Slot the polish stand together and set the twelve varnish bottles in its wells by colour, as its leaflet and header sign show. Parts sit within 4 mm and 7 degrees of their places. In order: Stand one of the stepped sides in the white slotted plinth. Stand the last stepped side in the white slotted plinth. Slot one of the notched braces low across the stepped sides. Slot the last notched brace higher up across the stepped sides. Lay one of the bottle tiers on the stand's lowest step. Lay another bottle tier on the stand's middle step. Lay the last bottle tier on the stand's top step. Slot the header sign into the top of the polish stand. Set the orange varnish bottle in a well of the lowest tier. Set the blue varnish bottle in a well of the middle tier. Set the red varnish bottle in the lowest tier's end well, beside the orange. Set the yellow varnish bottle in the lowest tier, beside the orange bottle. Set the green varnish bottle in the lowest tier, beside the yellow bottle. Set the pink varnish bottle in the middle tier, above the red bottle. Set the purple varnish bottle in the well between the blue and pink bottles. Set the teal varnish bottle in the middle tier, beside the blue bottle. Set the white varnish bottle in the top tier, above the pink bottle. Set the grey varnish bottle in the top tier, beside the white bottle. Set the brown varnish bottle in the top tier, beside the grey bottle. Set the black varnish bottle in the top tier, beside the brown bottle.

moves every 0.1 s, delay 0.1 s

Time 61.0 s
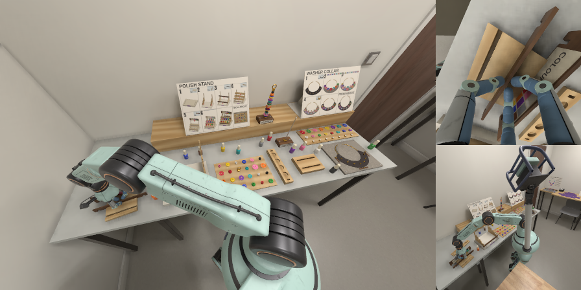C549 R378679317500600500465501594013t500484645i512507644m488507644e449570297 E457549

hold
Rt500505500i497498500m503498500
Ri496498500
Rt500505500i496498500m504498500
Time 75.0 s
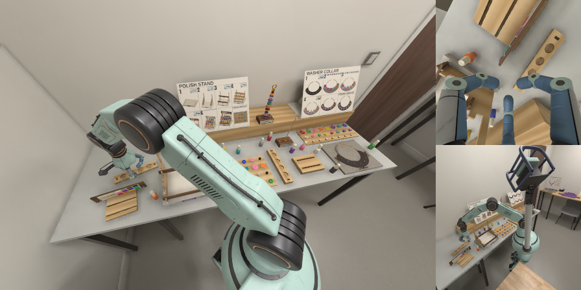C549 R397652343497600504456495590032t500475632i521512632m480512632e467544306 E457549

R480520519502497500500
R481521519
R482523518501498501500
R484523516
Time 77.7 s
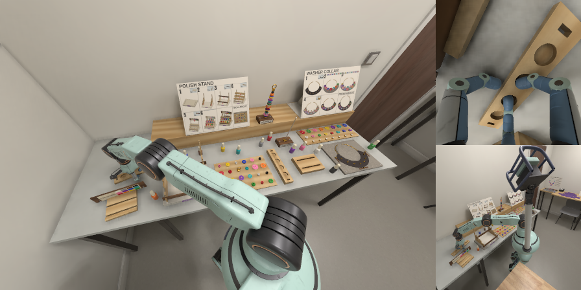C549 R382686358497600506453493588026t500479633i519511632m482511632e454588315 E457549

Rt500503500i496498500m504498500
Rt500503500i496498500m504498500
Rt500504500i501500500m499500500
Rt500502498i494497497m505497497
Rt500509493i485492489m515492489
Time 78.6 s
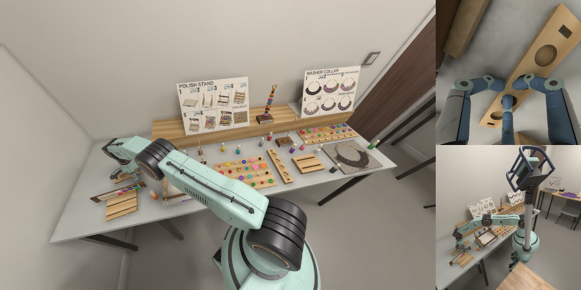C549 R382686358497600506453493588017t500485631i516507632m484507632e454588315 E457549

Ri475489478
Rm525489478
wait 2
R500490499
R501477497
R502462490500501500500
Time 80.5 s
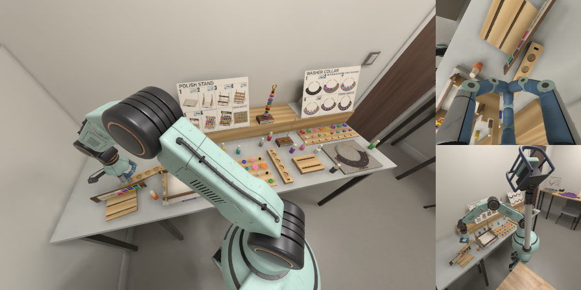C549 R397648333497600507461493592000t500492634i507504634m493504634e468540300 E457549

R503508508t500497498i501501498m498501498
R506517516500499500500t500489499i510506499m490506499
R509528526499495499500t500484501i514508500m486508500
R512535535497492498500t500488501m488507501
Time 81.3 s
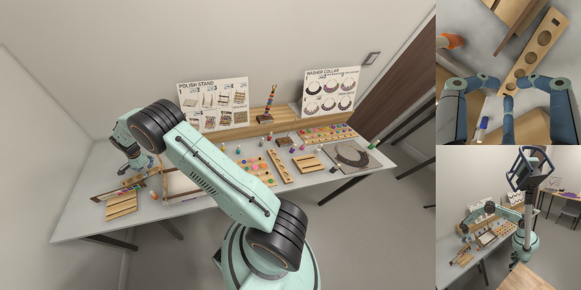C549 R404669353499600501449499586032t500476633i521512633m479512633e465554313 E457549

R504517511
R502512504
hold
hold
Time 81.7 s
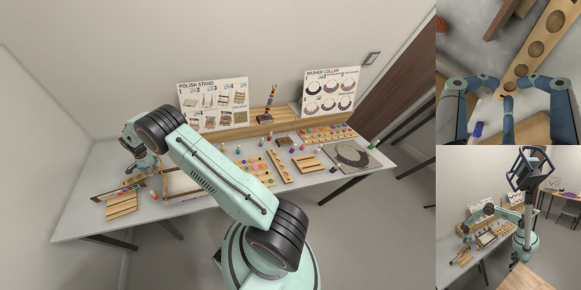C549 R406676358499600501449498586032t500476633i521512633m479512633e464560318 E457549

hold
hold
hold
R499510500
R498520500
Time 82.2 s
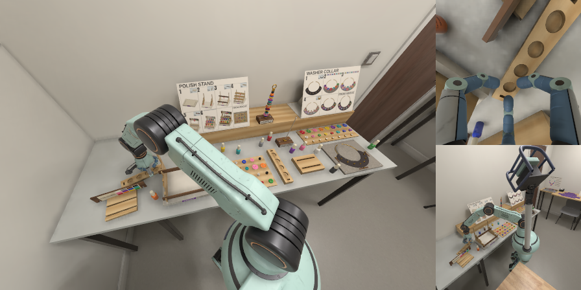C549 R405676358499600502449498586032t500476633i521512633m479512633e464560318 E457549

R498523501500499500500
R499520501
R500512500
R500504500
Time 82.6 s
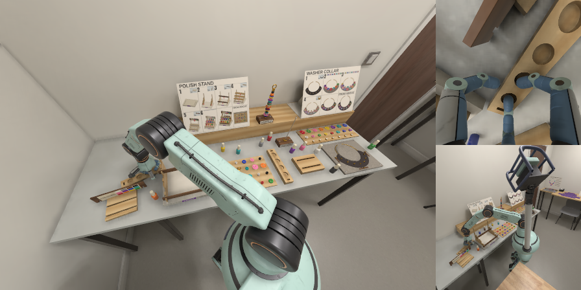C549 R405685358499600501449498586032t500476633i521512633m479512633e462567319 E457549

hold
Rt500506500i495497500m504497500
hold
Rt500505500i495497500m505497500
Rt500504500i495497500m505498500
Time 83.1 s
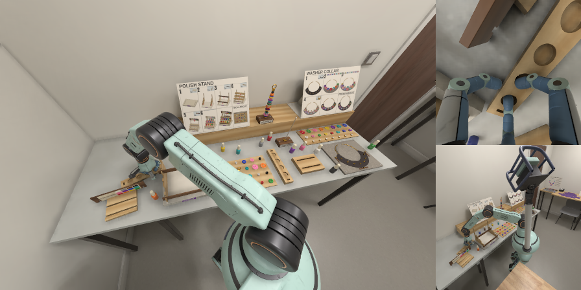C549 R405686358499600501448498586025t500480633i518510633m482510633e462567319 E457549

Ri495497500m505498500
Rt500499499i499499499m501500499
Rt500505495i489495492m510494493
Rt500513490i481490483m519489484
Rt500517488i475487477m525487478
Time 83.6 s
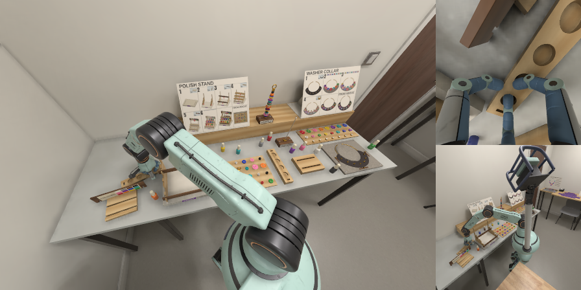C549 R405686358499600501448498586019t500483632i515507633m484508633e462567319 E457549

hold
Rt500515490
Ri475488477m525489478
hold
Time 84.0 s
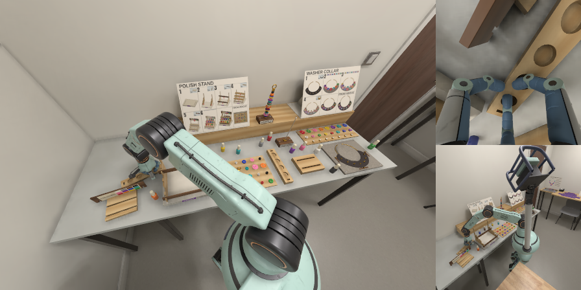C549 R405686358499600502448498586016t500485631i515507633m484507633e462567319 E457549

Rt500514490
hold
R500498500
R500491500
R499480499
R497466495500502500500
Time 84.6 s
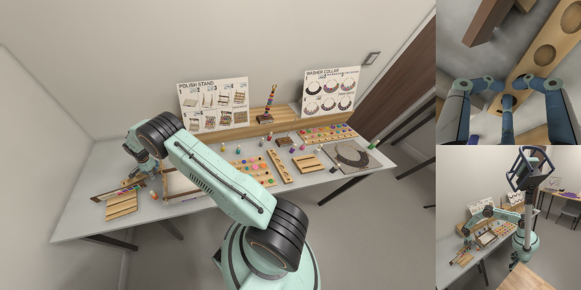C549 R405684358499600501448498586017t500485631i515507633m484507633e462566319 E457549

R496457488500503500500
R493452478500503500500
R491452468500504500500i474489476m526490477
R492457458500505500500
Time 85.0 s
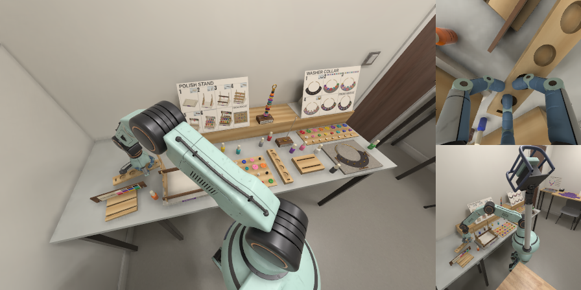C549 R403667353499600502451498587017t500485631i515507633m484507633e465554314 E457549

R498465452500506500500
R511473451500506500500
R525480453499506500500
R540488462499506500500
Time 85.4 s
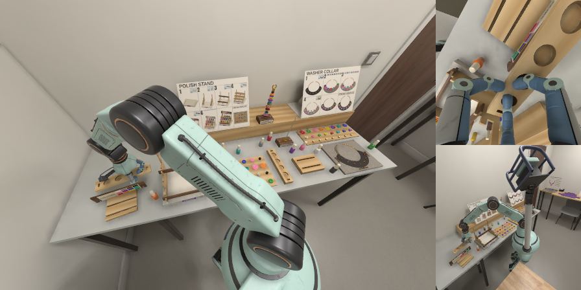C549 R403651334498600503459496591017t500485631i515507633m484507633e470539302 E457549

R552495474500506500500t500513491
R559499484500506500500
R561503492499505499500
R562506498499505499500
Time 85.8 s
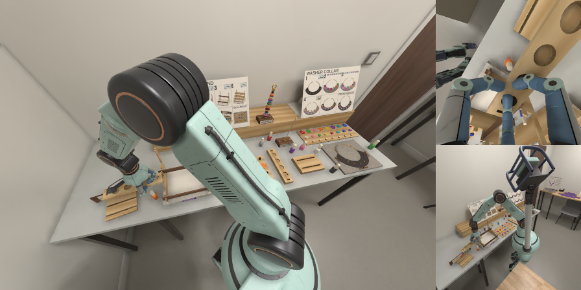C549 R423648321498600504467496594017t500485631i515507633m484507633e482524295 E457549

R561509502500505499500
R560511505500504499500
R559514507500503500500
R555516508500502500500t500512492m527491476
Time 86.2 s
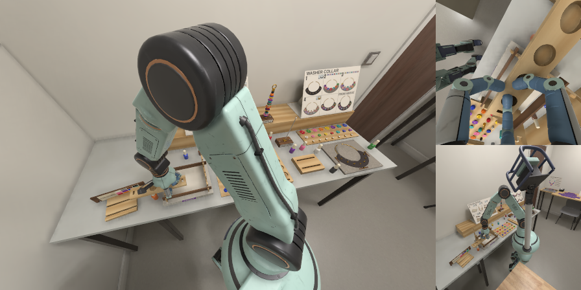C549 R450652321498600503474496596017t500485631i515507633m484507633e494517295 E457549

R548516508
R536515507
R524513505
R512513503
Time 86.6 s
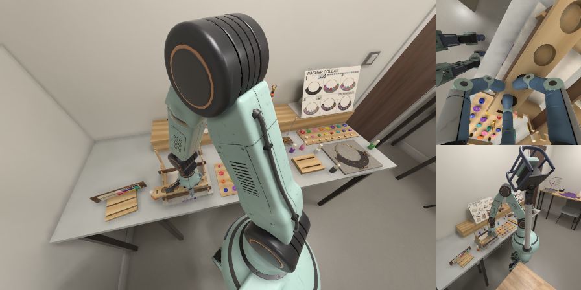C549 R470658324498600503476496597017t500485631i515507633m484507633e499516300 E457549

R504512501t500512493i473490475
R500507500
hold
hold
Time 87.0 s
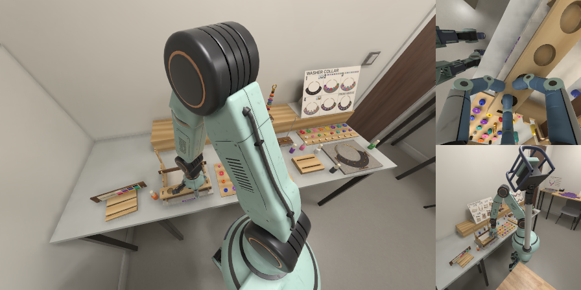C549 R474663325498600503475497597016t500485631i515507633m484507633e498518303 E457549

hold
hold
R500501501
R500502502
R500503504t500511494
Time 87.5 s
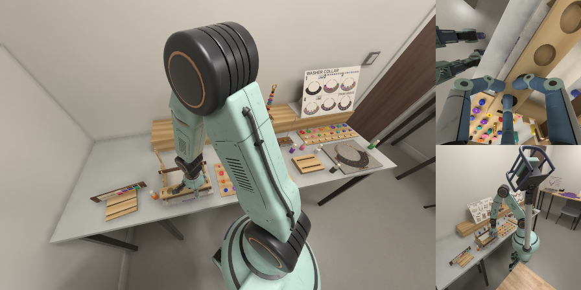C549 R474663325498600503475496597016t500485631i515507633m484507633e497518303 E457549

R500503504500501501500
R500504504
R500504503
R499505502
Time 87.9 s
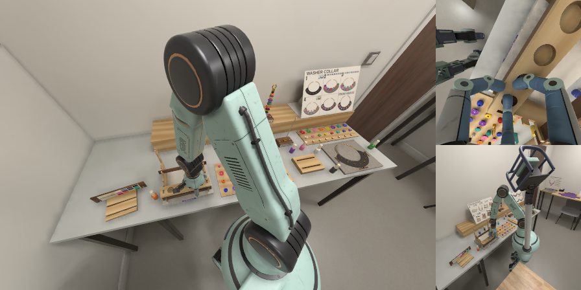C549 R474665327498600503476496597016t500486631i515507633m484508633e497519305 E457549

R499505501
R500504501
Rt500510494m527491475
hold
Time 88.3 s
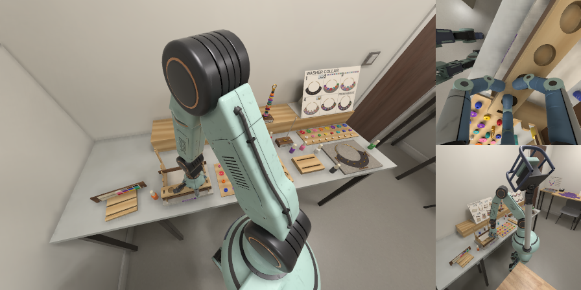C549 R473667327498600503476496597016t500486631i515507633m484508633e495521307 E457549

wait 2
R500500500
R500501500t500509495i472490474m528492475
R501501500
hold
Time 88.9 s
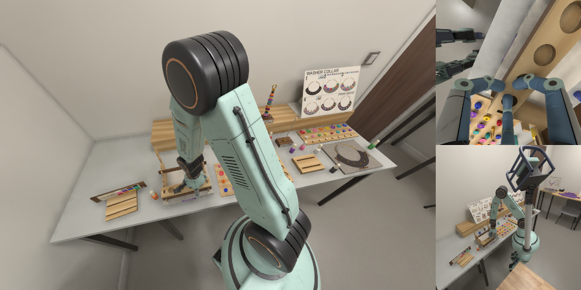C549 R474667327498600503476496597016t500485631i515507633m484508633e495521307 E457549

R500500499
R499501499
hold
R499500500
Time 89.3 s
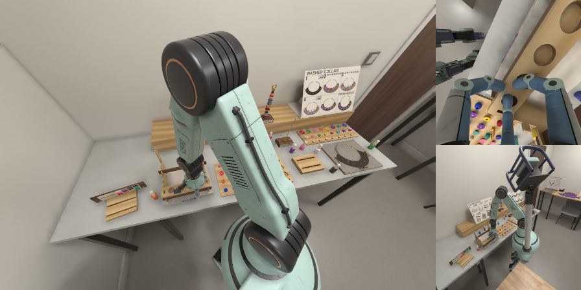C549 R474668327498600503476496597016t500485631i515507633m484508633e495521307 E457549

R499500500
R498501500
Rt500508496i472491473m528492474
hold
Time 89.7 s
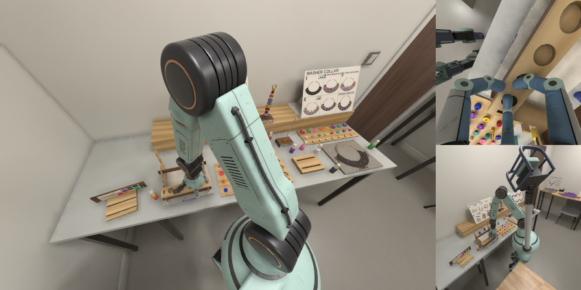C549 R473668327498600503476496597016t500485631i515507633m484507633e494522307 E457549

R500501500
R501501500
hold
Rt500508497
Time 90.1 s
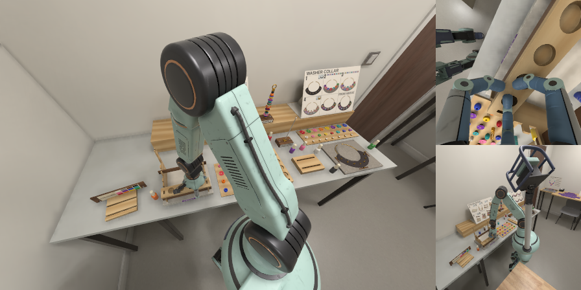C549 R473668327498600503476496597016t500485632i515507633m484507633e494522307 E457549

hold
Rt500507497
Rm528493474
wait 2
R500502500
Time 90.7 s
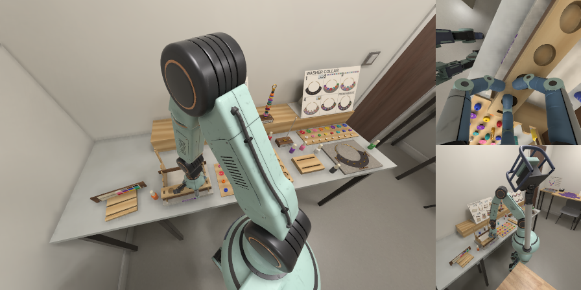C549 R473668327498600503476496597016t500485632i515507633m484508633e494522307 E457549

R501504500
R501505500
R500505500
R500504500m529493474
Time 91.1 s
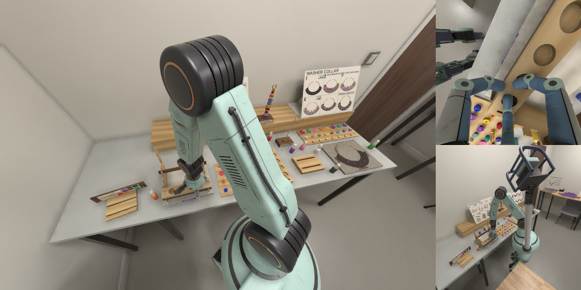C549 R474670327498600503476496597016t500485632i515507633m484508633e493523308 E457549

R500503500
Rt500506497
Ri471492473
hold
hold
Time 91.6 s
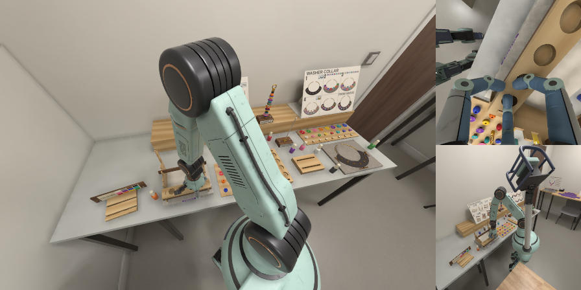C549 R473671327498600503476496597016t500485632i515507633m484508633e492524309 E457549

Rt500503499i484494488m516494488
Rt500499500i499500500m501500500
Rt500498500i502501500m498501500
Rt500496500i504502500m496502500
R500501500t500493501i506504500m494504500
hold
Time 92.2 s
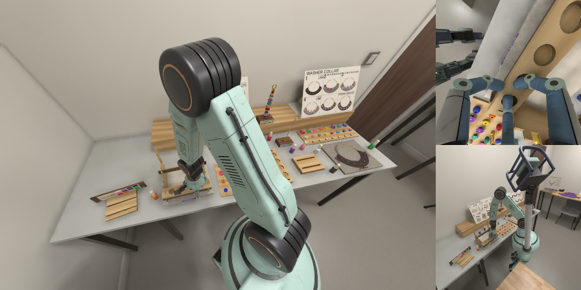C549 R473671327498600503476496597020t500483632i517508633m483508633e492524309 E457549

Ri502502499m496504500
Ri500501499
hold
Ri499500500m501500500
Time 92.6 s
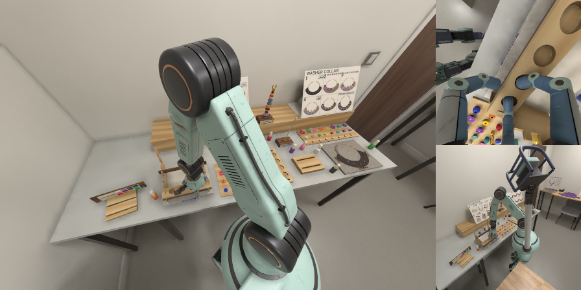C549 R473671327498600503476496597031t500477633i521511633m478512632e492524309 E457549

hold
Rm502499500
hold
R500496500t500498500i501501500m500500501
R500488500m499500500
R506482502t500499500
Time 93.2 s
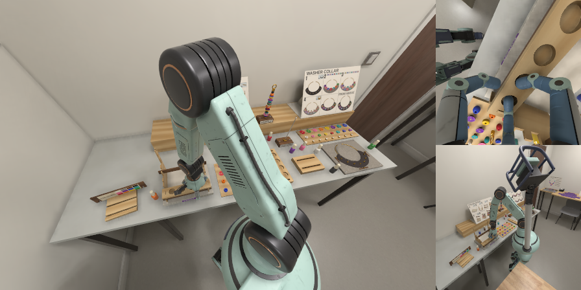C549 R474670327498600503476496597031t500477633i520511632m479512633e493523309 E457549

R516481505
R530481510500497500500
R543482515500491500500
R552484520500486500500
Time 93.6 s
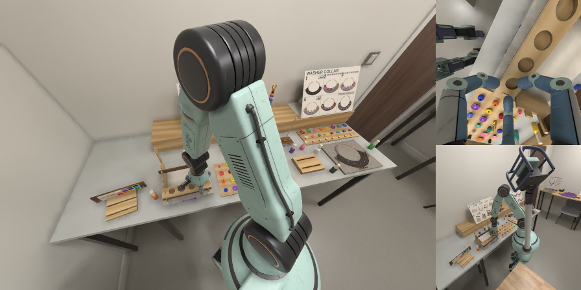C549 R480662330497600503475496597033t500476633i521512633m478512633e502517305 E457549

R556486523500483500500m501500500
R558490525500480499500
R559493526500478499500
R559496527500476499500
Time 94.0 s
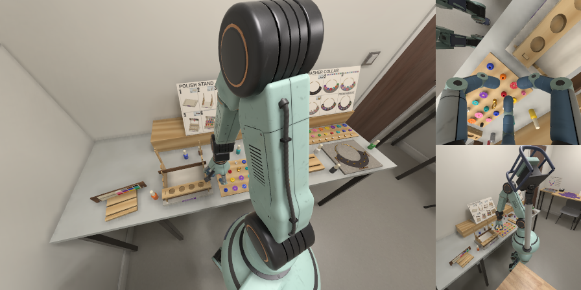C549 R503656339495600502452496587032t500476633i521512633m479512632e517513305 E457549

R558499527501474500500
R559502527501473500500
R559504527501473500500
R558506526501473500500
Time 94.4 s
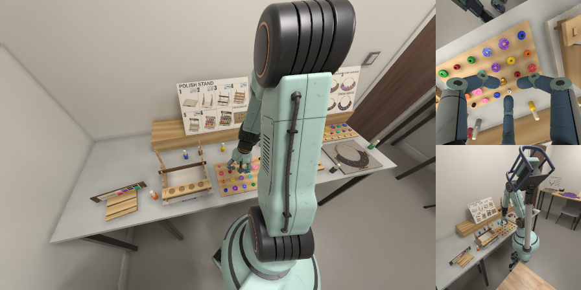C549 R528655350492600500423494563032t500476633i521512633m479512632e529514312 E457549

R558508525502473500500
R559511524502473500500
R560513523502474500500
R559514521501476500500
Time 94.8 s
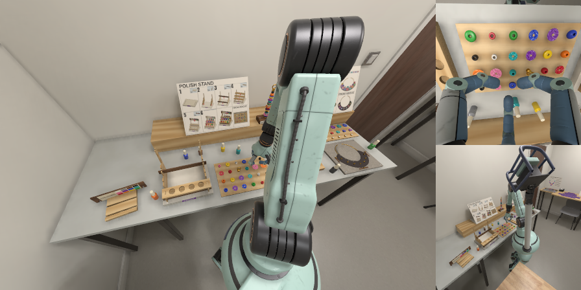C549 R553658361490599499404491528032t500476633i521512633m479512632e542520321 E457549

R560516520501477500500
R558517517502479500500
R557518514502482500500
R549517510501486500500
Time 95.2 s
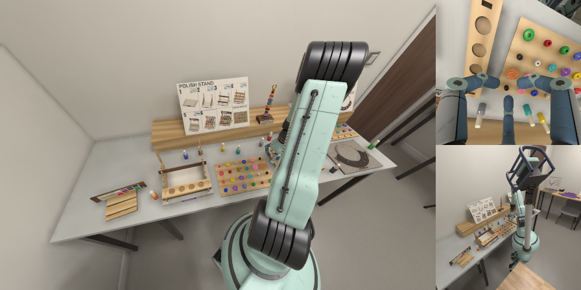C549 R578664369488599497401488494032t500476633i521512633m479512632e558529330 E457549

R537514506501491500500
R523512503501495499500
R511511501501497499500
R504509500
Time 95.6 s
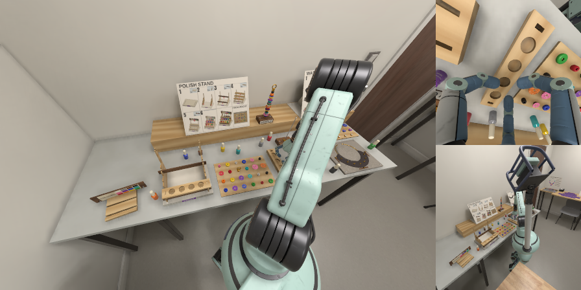C549 R594670372487599497403487479032t500476633i521512633m479512632e569538333 E457549

hold
hold
hold
hold
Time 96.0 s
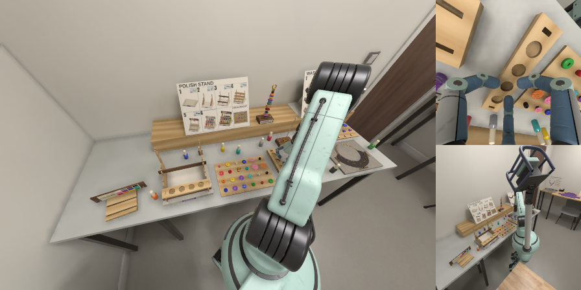C549 R595673372488599497403488478032t500476633i521512633m479512632e570540334 E457549

hold
R500511501500501500500
R500521501500502500500
R500523501
R500520501500501500500
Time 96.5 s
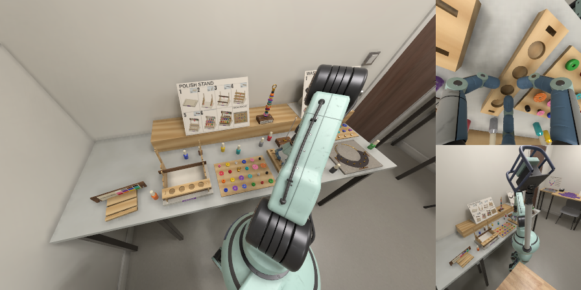C549 R595677372488599497403488479032t500476633i521512633m479512632e571543336 E457549

R500512500
R500504500
hold
Rt500505500i496497500m504497500
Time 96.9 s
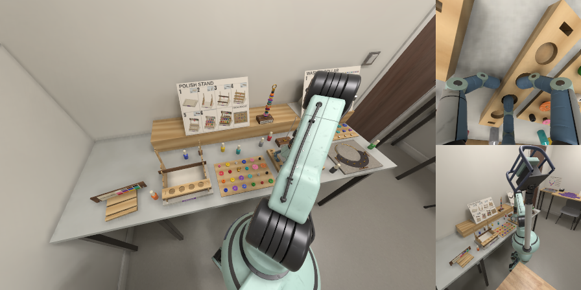C549 R595683373488599497403488480032t500476633i521512633m479512632e572546338 E457549

hold
Rt500505500i496498500m504497500
Rt500504500m504498500
Rt500503500i500501500m504498500
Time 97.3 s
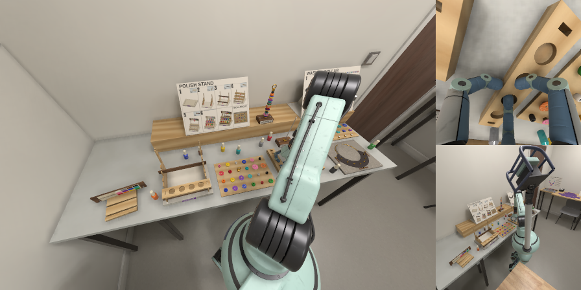C549 R595683372488599497403488480022t500481633i517510633m483509633e572546338 E457549

Rt500504500m504498500
Rt500500499i499499499m501500499
Rt500506495i489493493m509495493
Rt500512490i480488485m517490485
Rt500514490i478488483m520489483
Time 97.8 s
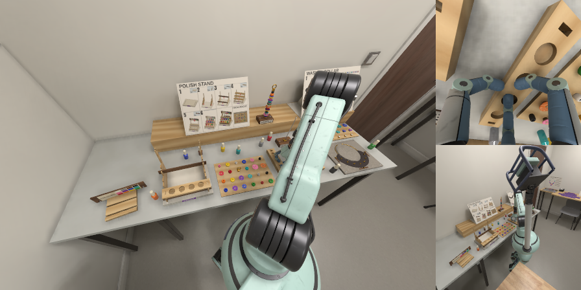C549 R595683372488599497403488480018t500484632i517508632m486508632e572546338 E457549

Rt500511493i482492487m517491487
hold
Rm518492487
Ri481493487
hold
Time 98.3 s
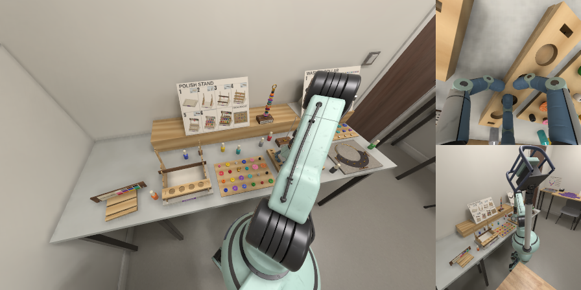C549 R595683372488599497403488480017t500485632i517507632m485507632e572546338 E457549

hold
R498490499500501500500
R493480498500503500500
R479473493500506499500
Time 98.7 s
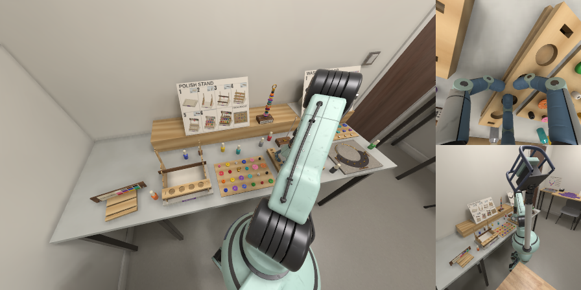C549 R595680372488599498403488481017t500485632i517507632m485507632e572545337 E457549

R465470488500509499500t500511492i480493485m519491484
R452469483499513499500t500513491i478492483m521490482
R445471481499516499500t500514490i476491481m523489480
R442476479499518500500t500515489i475491479m524489478
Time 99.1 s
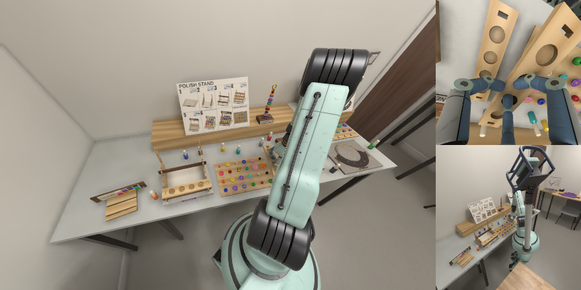C549 R578667367490600499401490497017t500485632i517508632m485507632e561532331 E457549

R441479478500520500500
R440482478500521500500
R438484478500522500500
R439486479499523501500
